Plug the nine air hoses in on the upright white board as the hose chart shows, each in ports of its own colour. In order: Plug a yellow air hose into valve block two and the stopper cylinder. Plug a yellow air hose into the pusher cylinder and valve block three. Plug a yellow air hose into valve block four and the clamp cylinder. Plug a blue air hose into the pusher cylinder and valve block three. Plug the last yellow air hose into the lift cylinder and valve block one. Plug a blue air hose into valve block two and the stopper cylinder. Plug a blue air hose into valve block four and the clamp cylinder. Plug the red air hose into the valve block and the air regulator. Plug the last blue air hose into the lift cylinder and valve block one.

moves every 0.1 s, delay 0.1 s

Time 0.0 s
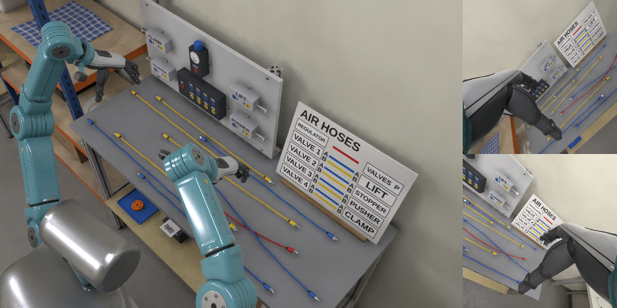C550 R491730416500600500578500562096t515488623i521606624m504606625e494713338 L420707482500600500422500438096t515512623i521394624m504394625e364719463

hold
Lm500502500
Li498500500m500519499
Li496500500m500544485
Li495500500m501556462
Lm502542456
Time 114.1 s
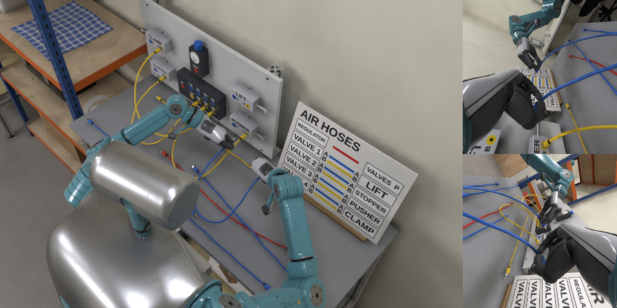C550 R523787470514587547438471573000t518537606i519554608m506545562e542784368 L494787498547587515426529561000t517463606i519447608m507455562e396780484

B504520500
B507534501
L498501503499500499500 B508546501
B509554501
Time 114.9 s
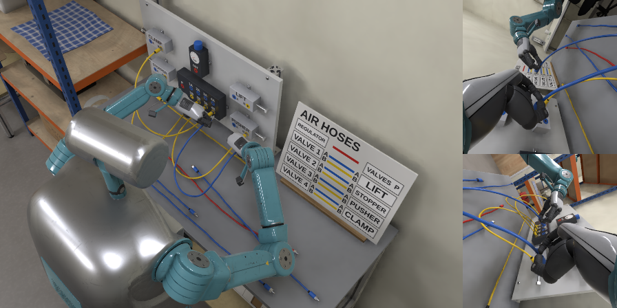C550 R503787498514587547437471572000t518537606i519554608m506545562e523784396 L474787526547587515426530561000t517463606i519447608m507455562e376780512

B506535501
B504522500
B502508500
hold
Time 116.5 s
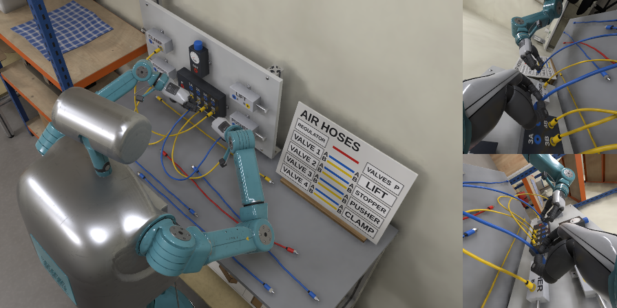C550 R491790515514587547437471572000t518537606i519554608m506545562e511784413 L462787543547587515426530561000t517463606i519447608m507455562e365780526

R491521522500501500500 L494507520
R496521519 L501511516
R501519516t501507497i501493496 L506514510
R503516512t501508496 L509515506501501500500
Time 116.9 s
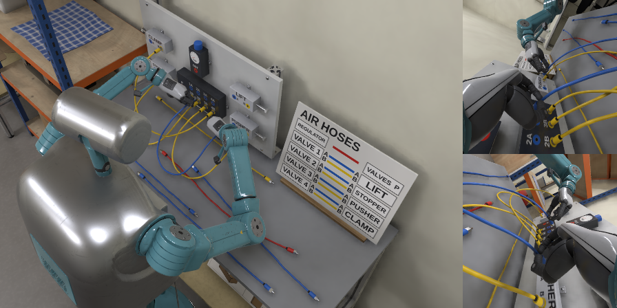C550 R487799524514587547438471573000t518537606i519554608m506545562e506785418 L460790551547587515426530561000t517463606i519447608m507455562e366779526

R504512509t500505497i500495497 L508513505
R503509506 L507509503
R502506504501500499500i501495497 L504506502
R501503502 L502503501
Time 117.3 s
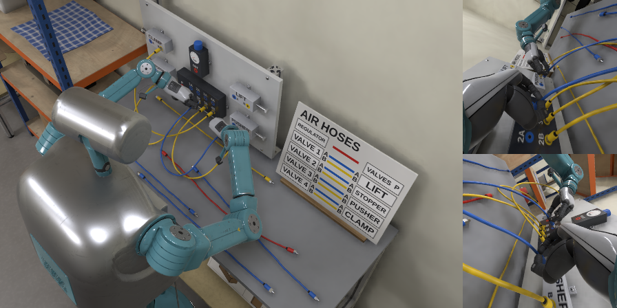C550 R489804528514587547438471573000t518537606i519554608m506545562e504785421 L463795553548587515427529562000t517463606i519447608m507455562e369781526

hold
hold
R501500502
R501501505
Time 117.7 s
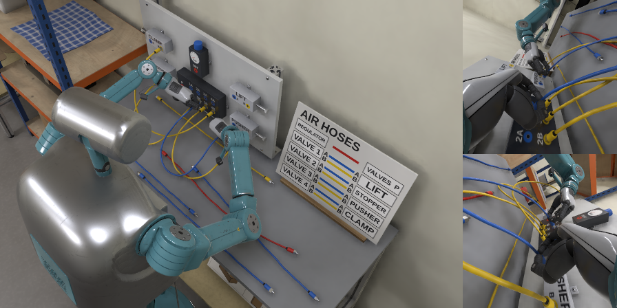C550 R489805529515587548438471572000t518537606i519554608m506545562e503785421 L464796554547587515427529562000t517463606i519447608m507455562e370781526

R502501508
R503501508
R504500507
R505500505
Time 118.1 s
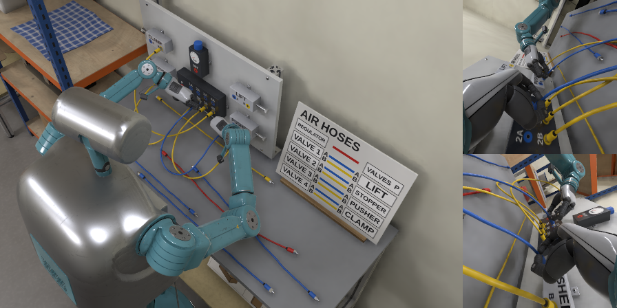C550 R490806532515587548438471572000t518537606i519554608m506545562e503784423 L464796554547587515427529562000t517463606i519447608m507455562e370781526

R505499504
R505499502
R507498501i501494497
R509498501t500507497
